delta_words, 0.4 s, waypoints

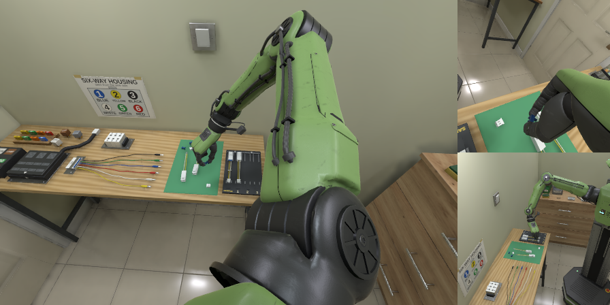R -82 555 452, 0 100 0, -86 0 -52, 3, tips 15 35 124, 16 61 125, 7 45 64, -10 42 56. Head -55 48. Camera 1472, 0 74 67, 100 0 0

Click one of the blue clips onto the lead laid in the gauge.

R left 1 up 39 close 3t501510497i501490497m500500500r500500500
